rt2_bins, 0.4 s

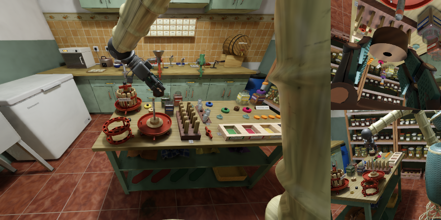R 669 -62 280, 3 -65 -76, 100 5 0, 55. Base. Head -9 33. Camera 138 -14 488, 83 -13 -54, -16 -99 0

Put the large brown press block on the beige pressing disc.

0 127 148 124 128 128 128 154 128 128 128 128 128
